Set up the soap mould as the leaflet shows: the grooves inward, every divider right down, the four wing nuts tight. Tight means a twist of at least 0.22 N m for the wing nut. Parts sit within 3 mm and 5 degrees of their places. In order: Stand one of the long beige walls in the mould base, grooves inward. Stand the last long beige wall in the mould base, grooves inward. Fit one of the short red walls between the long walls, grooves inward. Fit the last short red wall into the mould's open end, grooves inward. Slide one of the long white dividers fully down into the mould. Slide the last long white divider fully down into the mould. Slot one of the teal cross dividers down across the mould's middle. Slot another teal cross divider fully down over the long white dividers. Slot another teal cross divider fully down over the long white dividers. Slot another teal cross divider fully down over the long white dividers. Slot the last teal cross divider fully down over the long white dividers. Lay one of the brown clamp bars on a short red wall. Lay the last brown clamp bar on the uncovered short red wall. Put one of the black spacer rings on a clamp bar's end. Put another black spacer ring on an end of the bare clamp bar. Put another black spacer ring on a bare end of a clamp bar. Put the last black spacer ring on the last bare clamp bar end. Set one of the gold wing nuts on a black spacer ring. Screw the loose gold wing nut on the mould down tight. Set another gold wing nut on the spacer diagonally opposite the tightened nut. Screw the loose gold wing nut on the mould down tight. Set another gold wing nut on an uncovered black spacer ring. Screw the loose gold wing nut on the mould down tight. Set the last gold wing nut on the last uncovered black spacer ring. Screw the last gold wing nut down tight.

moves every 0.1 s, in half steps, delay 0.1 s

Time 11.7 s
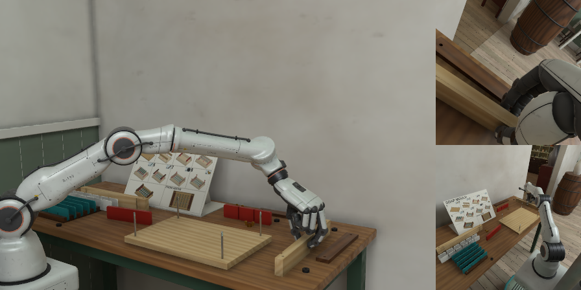C509 R563629591500600500584500446018t521548676i534587678m508587678r486557589l470556581e431554586

R497450501r500501496l500501497
R497456501t503532488i498483494r500501496l500501497
R498474499
Rr499501496l500501497
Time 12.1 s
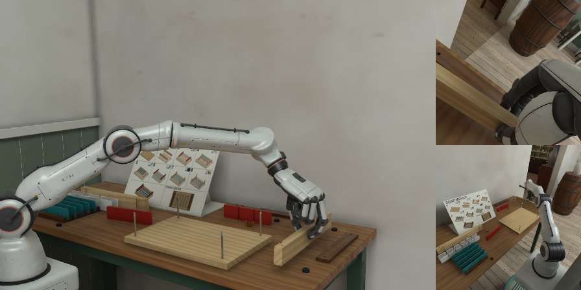C509 R563621591500600500584500446018t521548676i534587678m508587678r486558584l470557576e431553586

hold
hold
Rm500484493r500502499l500501499
hold
R496494500
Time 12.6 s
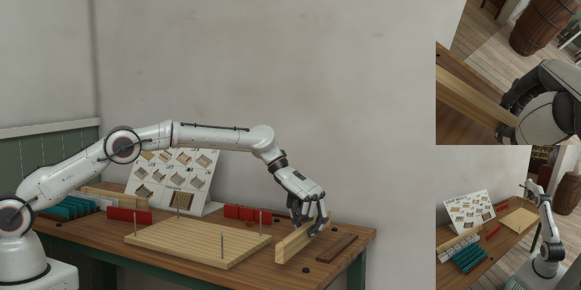C509 R563620591500600500584500446018t521548676i534587678m509587678r486559580l469559573e431553586

Rr499502499
hold
hold
R496472500
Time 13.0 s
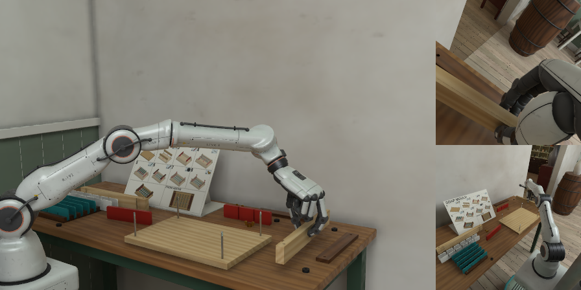C509 R563620591500600500584500446018t521548676i534587678m510587678r485561579l469560572e430553586

R493446503501502498500
R482424510499512497500
R469420518500520500500
R455428526500528500500
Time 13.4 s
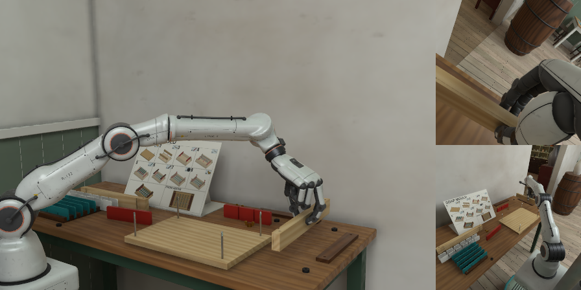C509 R561609593501600500581499441018t521548676i534587678m510587678r485561579l469560572e429551586

R443446525499534502500
R433464519499536502500
R425474509499536502500
R418482502498536503500
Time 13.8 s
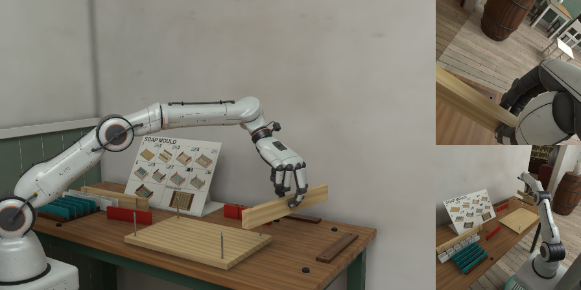C509 R547598597502600500561499421018t521548676i534586678m510587678r485561579l469560572e422542591

R416488498500538504500
R414490497500538504500
R414488497498536503500t504532488
R414488497498538503500
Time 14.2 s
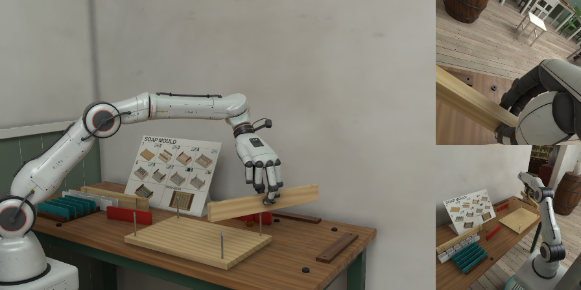C509 R531596597502600500540499408018t521548676i534586678m510587678r485561579l469560572e415535592

R416488498500538504500
R415490495500538504500
R413490494500536504500
R414490497500536504500
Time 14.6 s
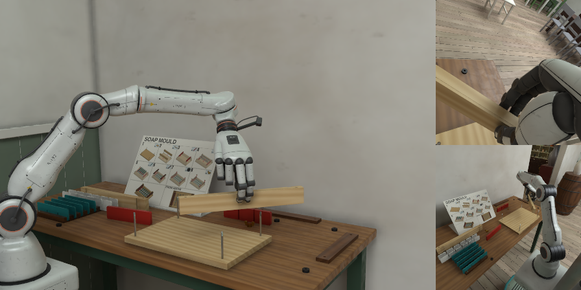C509 R513594596502600500513499401018t522548676i534587678m510587678r485561579l469560572e407529591

R416488498500538504500
R417490496500538504500
R415490495500538504500
R415490495500538504500
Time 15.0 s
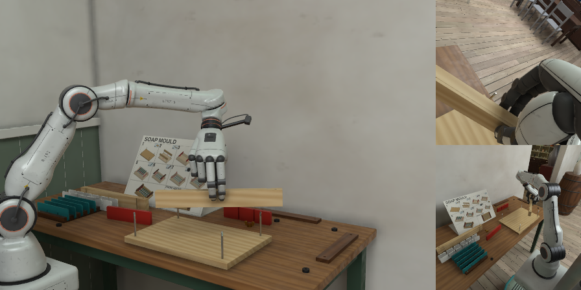C509 R496592595502600500485500401018t522548676i534587678m510587678r485561579l469560572e400523590

R415490495500538504500
R417490496500536504500
R418492497500536504500
R426498497500534504500
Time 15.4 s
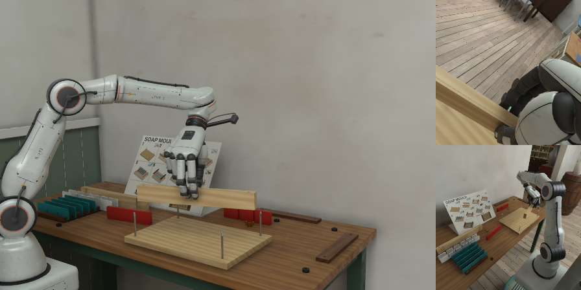C509 R478590594502600499458500409018t521548676i534586678m510587678r485561579l469560572e392519587

R437508498500528504500
R456524498500520504500
R472538499500512504500
R487542499t505532488
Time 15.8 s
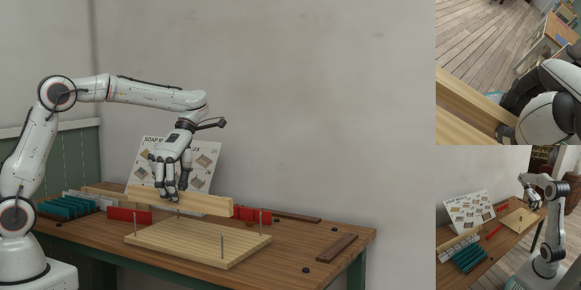C509 R466594594500600499442499418018t522548676i534587678m510587678r485561579l469560572e387516585

R494536498
R497520498500500500500
hold
hold
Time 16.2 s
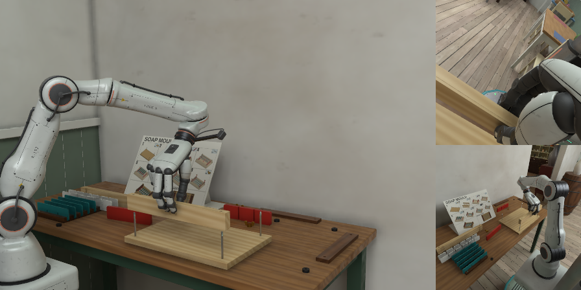C509 R465601594500600498441499419018t522548676i534587678m510587678r485561579l469560572e388516585

hold
R499500502
R500504504
R500508504500498500500
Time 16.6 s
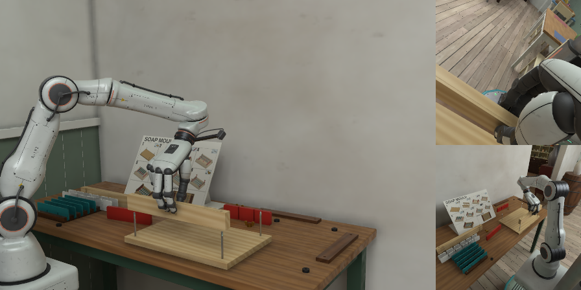C509 R465601594500600499442499419018t522548676i534587678m510587678r485561579l469560572e388517586

R498508503
R499508502
R498508499
R498508499
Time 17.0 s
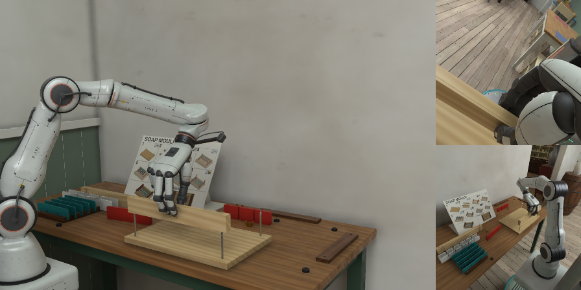C509 R466603595499600498442498418018t522548676i534587678m510587678r485561579l469560572e388517586

R498506499
R498506499
R498508499
R498508499
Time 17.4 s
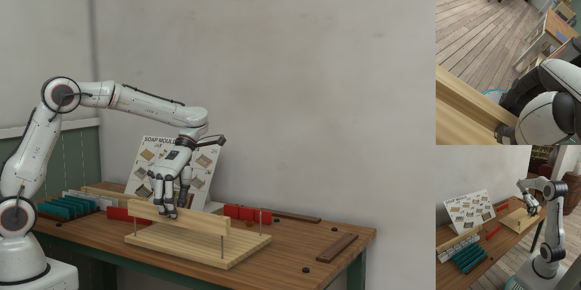C509 R466606595499600498442498418018t522548676i534587678m510587678r485561579l469560572e389517586

R498506499
R498502499
hold
hold
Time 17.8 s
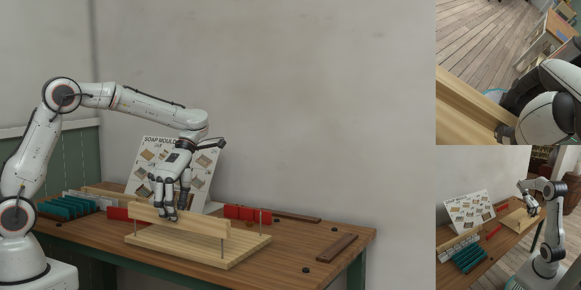C509 R466607595499600499442498418018t522548676i534587678m510587678r485561579l469560572e389517586

R498512499
R498528499
R497536501
R497534501
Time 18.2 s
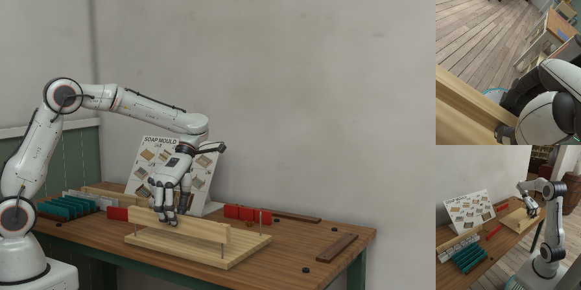C509 R466613595499600498442498418018t522548676i534587678m510587678r485561579l469560572e391518587

R498532499
R498532499
R498526499
R498520499
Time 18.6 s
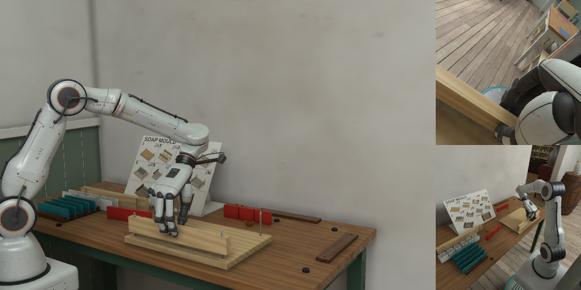C509 R466620595499600498442498418018t522548676i534587678m510587678r485561579l469560572e392519588

R498512499
R498508499
hold
hold
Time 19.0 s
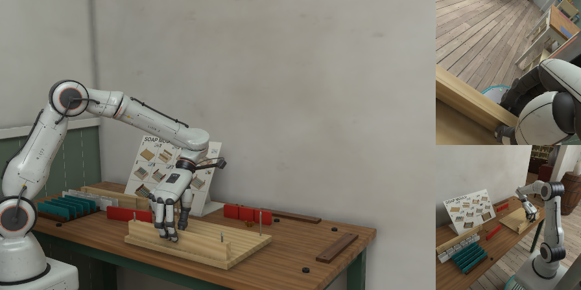C509 R466623595499600498442498418018t522548676i534587678m510587678r485561579l469560572e394520588

hold
R498500499t502516495i498491497m499492496
Rt500501500i500499500m500499500
Rt500499500i500501500m500501500
Rt500499500i500502500m500502500
Rt500499500i500502500m500502500
Rt500498500i500503500m500503500
Rt500493500i500506500m500506500r500497504l501497503
Ri499504500m500504500r501496505l500498504
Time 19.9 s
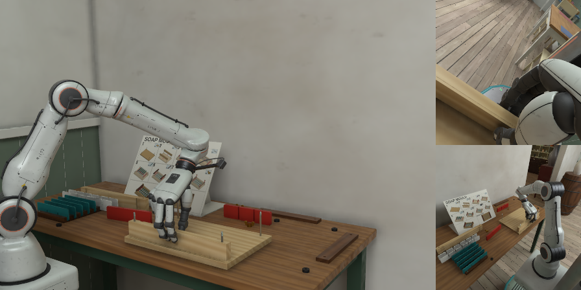C509 R466623595499600498442498418025t522544677i534590678m510590678r485561579l469559573e394520588

Rt500496500r500497510l501497508
Rl501500505
R498486499r500499505l501500503
R498464499r500500503l501500502
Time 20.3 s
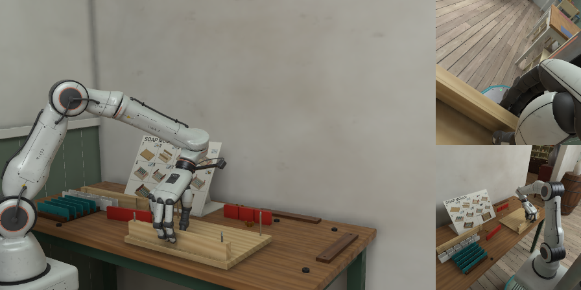C509 R466623595499600498442498418034t522538677i534594678m510594678r486557589l469556580e394520588

R497440505500498500500t500496500i500504500m499504500r500500503l500500502
R491422513500492500500r500500503l500500502
R483432527499482502500r500500502l500500502
R475460543499470502500
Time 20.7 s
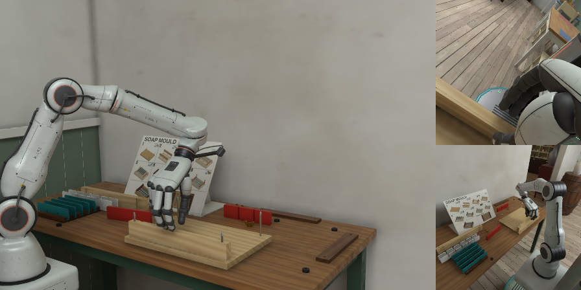C509 R465609597500600499446499416041t522535677i534597678m509597678r486557593l469557582e387516587

R470488554499464502500
R468500558500464500500l501499501
R469504556500464500500
R469502556500464500500
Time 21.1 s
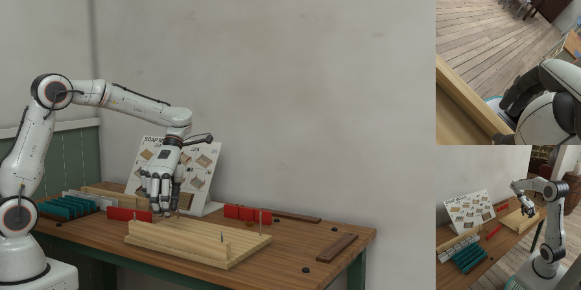C509 R459607607499600498466498406042t522535677i534598678m509598678r486557594l469556584e381515588

R469502556502464501500
R467502555502464501500
R467502555502464501500
R469502556503462499500
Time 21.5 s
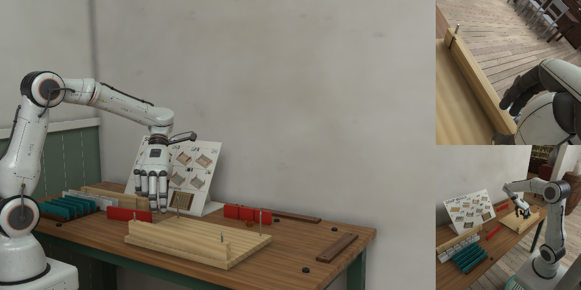C509 R451608621500600498497498400042t522534677i534598678m509598678r486557594l470555584e374513589

R470502554503462499500
R469504556502464501500
R470504554502464501500
R470502554502464501500
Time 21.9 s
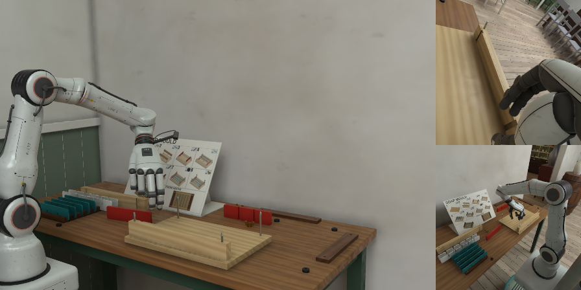C509 R445609631500600498522498403042t522534677i534598678m509598678r486557594l470555584e370512589

R468502553503464499500
R468502553503464499500
R469502556502464501500
R470502554502464501500
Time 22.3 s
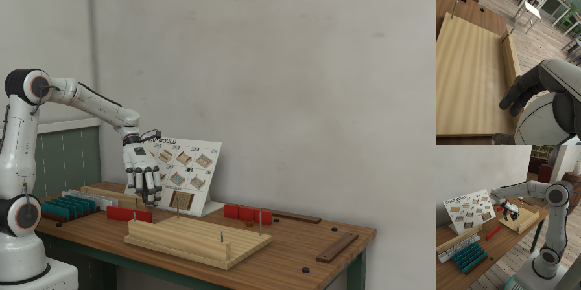C509 R438610644501600498549498413042t522534677i534598678m509598678r486557594l470555584e366511589

R470502554502464501500
R471502553503464502500
R470504554503464502500
R470502554503464499500
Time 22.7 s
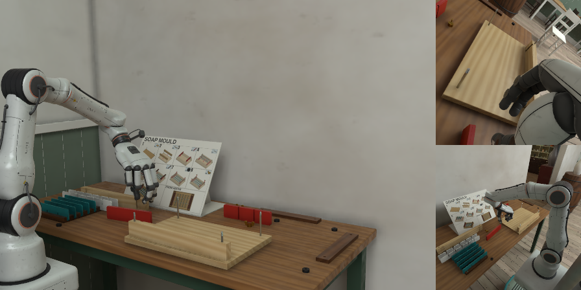C509 R431611658500600498573499432042t522534677i534598678m509598678r486557594l470555584e363511589

R468502553503464499500
R468502553502464501500
R471504553502464501500
R471504555503464502500
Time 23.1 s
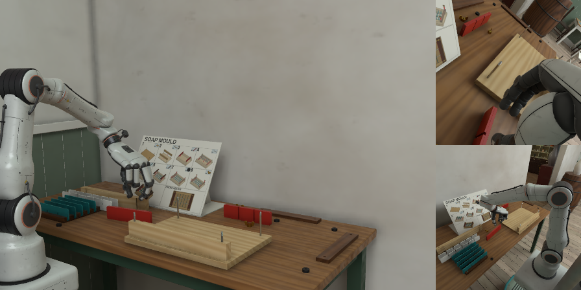C509 R424611668501600498588498452042t522534677i534598678m509598678r486557594l470555584e361511590

R471502553503464502500
R471502553502462501500
R470502554502462501500
R470502554504464500500
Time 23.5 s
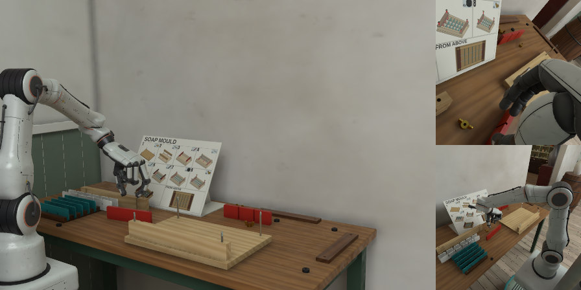C509 R417612682501600498598499482042t522534677i534598678m509598678r486557594l470555584e360511591

R471502553504464500500
R471502553502464501500
R470502554502464501500
R470502554503464502500
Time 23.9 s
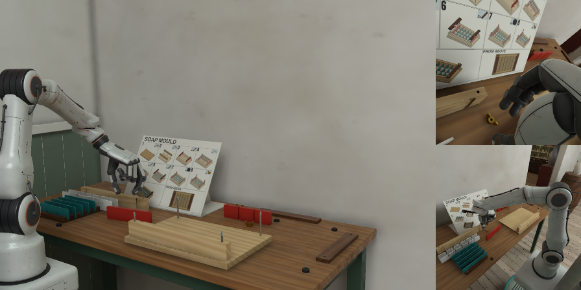C509 R411613693501600498600499506042t522534677i534598678m509598678r486557594l470555584e359512592

R472502554503464502500
R472502554503464502500
R470502554504462500500
R471502553504462500500
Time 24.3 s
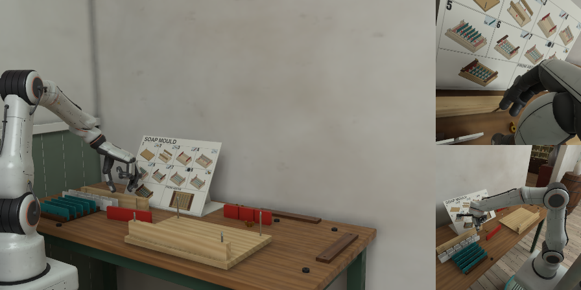C509 R404614705501600498594500533042t522534677i534598678m509598678r486557594l470555584e359512595

R472502554502464501500
R472502554502464501500
R472502554503464502500
R472500554503464502500
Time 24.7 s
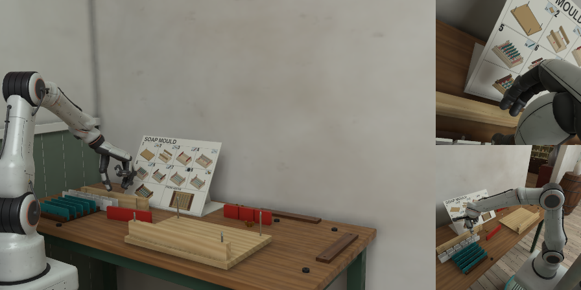C509 R396615719501600498579500562042t522534677i534598678m509598678r486557594l470555584e359514601

R475500550504466500500
R476500544504470500500
R483506534503478502500
R491516521503486502500
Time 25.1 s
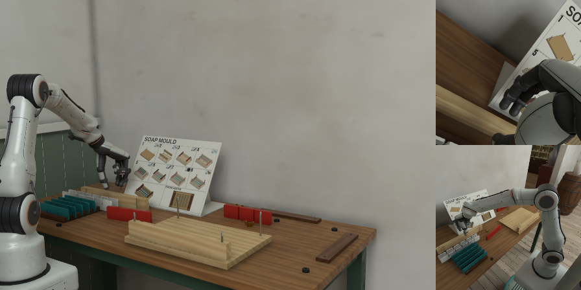C509 R390616729502600499563500578042t522534677i534598678m509598678r486557594l470555584e360515604

R497516508503494502500
R501508498
R502500497502500501500
hold
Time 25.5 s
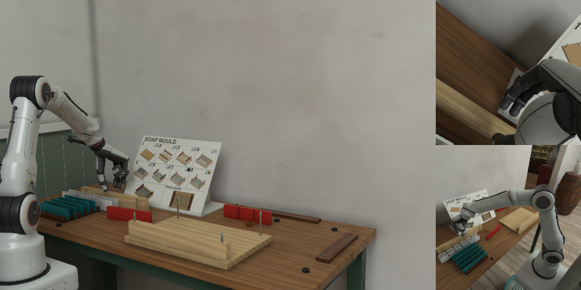C509 R389619732501600500558500582042t522534677i534598678m509598678r486557594l470555584e360516607

hold
R505510496
R508522495
R507530497
